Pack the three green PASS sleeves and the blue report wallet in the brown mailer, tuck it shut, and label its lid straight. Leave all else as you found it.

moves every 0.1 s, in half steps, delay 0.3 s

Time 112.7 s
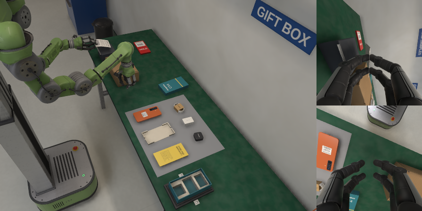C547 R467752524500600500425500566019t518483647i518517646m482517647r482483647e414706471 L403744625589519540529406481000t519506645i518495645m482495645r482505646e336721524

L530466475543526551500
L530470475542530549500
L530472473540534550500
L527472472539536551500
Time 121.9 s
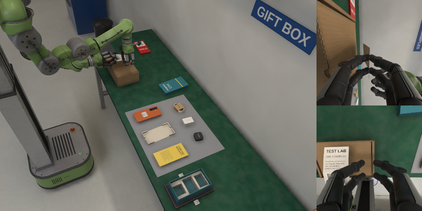C547 R465741566500600500545500411019t518483647i518517646m482517647r482483647e406687516 L442746583589508545507400504000t518505645i518494646m482495645r482505646e312731571

R498500505500498500500 L496500506499506503500
R496500515 L494506505496504506500
R494502529 L495510502495502513500
R489508544 L494516501491502519500
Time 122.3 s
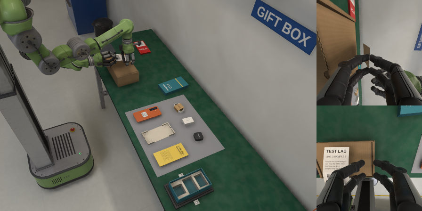C547 R465741567500600500546500411019t518483647i518517646m482517647r482483647e407686517 L442747584590510543509400504000t518505645i518494646m482495645r482505646e310731571

R485512553501500497500 L493520499487500526500
R477518556 L495520498487500530500
R473524556 L497518497486500533500
R473532552 L496516495485500531500e522498494
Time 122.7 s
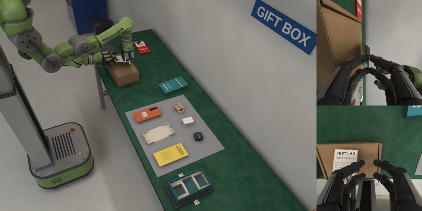C547 R463743576500600500546500411019t518483647i518517646m482517647r482483647e407686523 L441751584588525541522403511000t518505645i518494646m482495645r482505646e310729571

R476538544e496504526 L496514495487500530500e524500495
R481542531 L498510496489500525500e524498495
R489544518 L498506496491500519500e523494496
R494542507 L498504496495500513500
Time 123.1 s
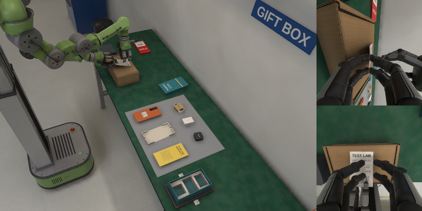C547 R458751587500600500546499411019t518483647i518517646m482517647r482483647e406687529 L440755584580548537543412520000t518505645i518494646m482495645r482505646e314728570

R496532502 L497502499497500508500t500488494i500513494m500515493r500481490
R497522499 L499498498t500496498i500505498m500505498r500493497
R497518497 L499494498499500503500t500501500i500500499m500500499r500501500
L499492498498500505500t500501500i500499500m500499500
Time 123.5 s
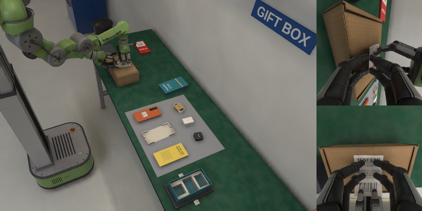C547 R457759590500600500546500411019t518483647i518517646m482517647r482483647e406689531 L440757583574558534552418524000t518505645i518494646m482495646r482505646e317728570

L501492497496500506500t500502500i500499500m500499499r500502500
Ri500499501r500498501 L502494499496500506500t500502500i500499500m500500499r500503500
Rt501500501 L502494499496500506500t500506499i500495499m500496498r500507500
Rm500499500 L502496499497500508500t500509500i500490499m500492498r500510500
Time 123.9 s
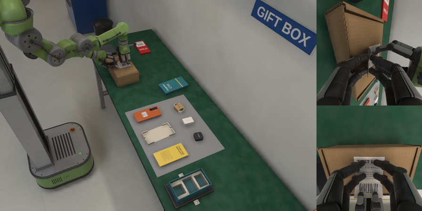C547 R457760590501600501546500411018t518483646i518517646m482517646r482484646e406689532 L440757583572561533555421525000t518508646i518492647m482491647r482506646e319727569

L502496499497500508500i500492500m500492499
L500494500496500506500t500504501m500494499
Rr500498500 L497496499496500506500r500503501
Rt500499500 L491498495
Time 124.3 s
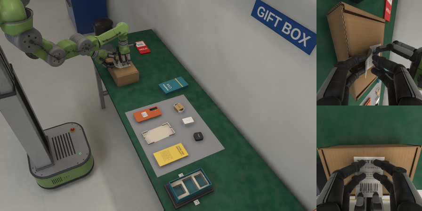C547 R457760590501600501546500411018t519484647i518517646m482517647r482484647e406689531 L440756584569565532559424527014t518515646i518485646m482483646r482514646e321727569

L486498493499500503500t500501500
Rm500501500 L481496491m500501499
Rt500498501 L474496487m500501499
L467496485m500502498
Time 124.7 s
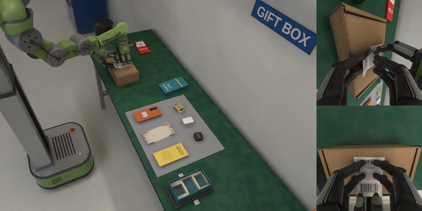C547 R457760591501600501546500411016t518484646i518516646m482516646r482483646e406689531 L440756583567568531562427528019t518517646i518482646m482479647r482518647e322726569

Ri500502502m500501501 L459494482t500503500i500496500m500498498r500503500
R492506493i500503502r500499501 L448492482t500505500i500495500m500496499r500505499
R490500492t501497501i500504502 L444494488t500503501i500497501m500498501r500503500
R486488489 L441492496501502497500t500505500i500494500m500495501r500506500
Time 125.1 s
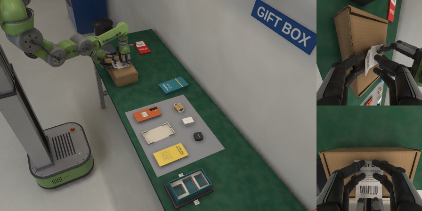C547 R457760591502600501546500411014t518484646i518514646m482516646r482483646e406689531 L434756580566568531562427528021t518519646i518482646m482481646r482519647e317726570

R478478486i500504501r500501500 L439488506
R462480480t499501500i500501500 L441486520
R449494475i500499499 L447484533t500502500i500498500m500498500r500502500
R458508475 L454484539t500503500i500497500m500497500r500503500
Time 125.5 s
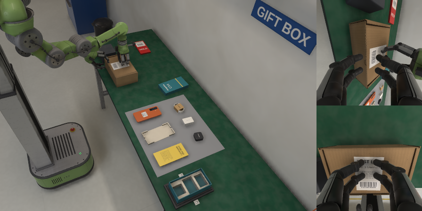C547 R454757589501600501546500411021t519482647i518518648m482517647r482482647e404691529 L421754580567567531561426528034t518525646i518475646m482475647r482525647e303724572

R473518484 L461484540m500497500r500503500
R485524491 L470486540t500504500i500496500m500496500r500504500
R494522496 L475488536
R498514496 L481490526
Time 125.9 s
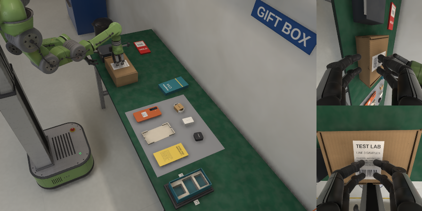C547 R445758584501600501546500411018t518483647i518517647m482517647r482482647e397696523 L411750588568567530561426528040t518528646i518472646m482472647r482528647e292721570

L488492517
Rt501500500 L494496507
Rm500499499r500501499
hold
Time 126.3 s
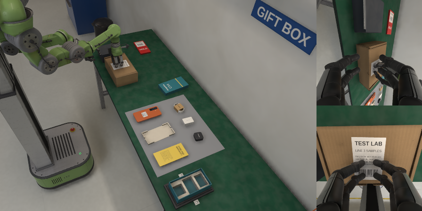C547 R445760584501600501546500411018t518483647i518517646m482517647r482482647e397697523 L406748594568567530561426528045t518531646i518469646m482469647r482531647e289719566

hold
Rt500499500
Ri500501501m500501501
Rr500499501 L502500499
hold
Rt500500501 L502500499
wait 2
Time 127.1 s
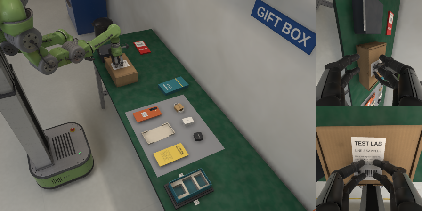C547 R445760584502600501546500411018t519483646i518516646m482516646r482483646e397697523 L406748594568567531561426528046t518531646i518469646m482469647r482531647e289719566

hold
R498502495t500493501i500508501m500507500r500493500 L501498497t500506500i500494500m500494500r500506500
R498490495t500485501i500515501m500514500r500486500 L501496497500498500500t500511500i500488500m500489500r500512500
R500468487500500500500t500478500i500523501m500517500r500483500 L498490496t500511500i500489500m500489500r500511500
R503446477503500497500t500483499i500519499m500516500r500485500 L497486493500498500500
R505438454505500491500t500492499i500509499m500510500 L496484491502496499500
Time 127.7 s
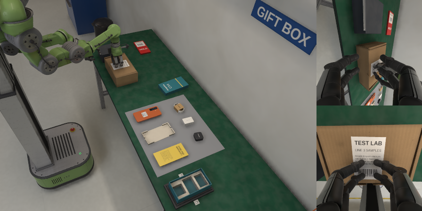C547 R445759584501600500546500411031t519476647i518523647m482523647r482477647e396697523 L407748594567567531561426528057t518537646i518464647m482464647r482536647e289719566

R509436434507500486500t500499500i500501500m500505500 L496484491
R513438422508500483500i500499500 L497486493500498500500
R515442416509500481500t500501500i500499500 L498486492500498500500e507506506
R517446417507500481500 L499486494500496500500
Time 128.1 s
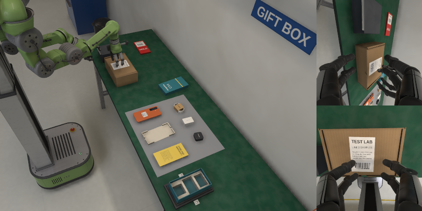C547 R447747575508600505546501411062t519461647i518539647m482538647r482463647e392696514 L406745593567567533560425529069t518543646i518458646m482458647r482542647e289719567

R516450424506500484500 L498488495
R512460444503500488500 L498490496500498500500
R505476463503500492500 L498494496
R501488482
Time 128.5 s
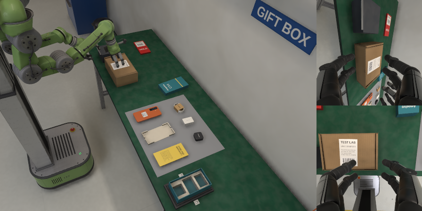C547 R450736560520597511547501411061t519462647i518538647m482538647r482462647e386698503 L406742592566567534560426530070t518543646i518458646m482458647r482542647e290720568

R499496494
hold
hold
hold
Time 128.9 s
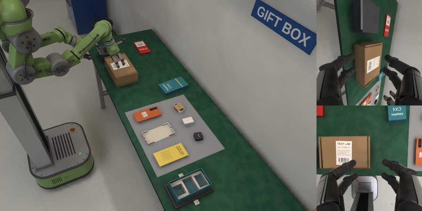C547 R452732554524596514547501412061t519462647i518538647m482538647r482462647e382698498 L406741591566567534559426531070t518543646i518458646m482458647r482542647e290720569

hold
L495498498
hold
hold
hold
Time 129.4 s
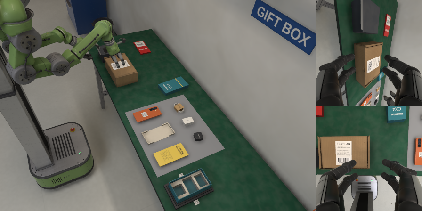C547 R452732554524596513547501411061t519462647i518538647m482538647r482462647e382698498 L406741591566567534559426531070t518543646i518458646m482458647r482542647e290719569

hold
hold
hold
hold
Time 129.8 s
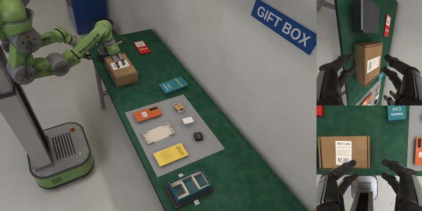C547 R452732554524596513547501411061t519462647i518538647m482538647r482462647e382698498 L406741591566567534559426531070t518543646i518458646m482458647r482542647e290719569

hold
hold
hold
hold
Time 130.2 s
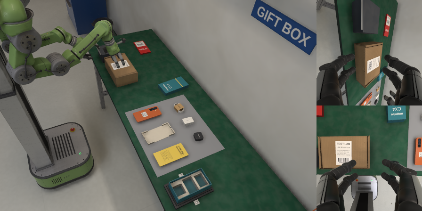C547 R452732554524596513547501411061t519462647i518538647m482538647r482462647e382698498 L406741591566567534559426531070t518543646i518458646m482458647r482542647e290719569

done
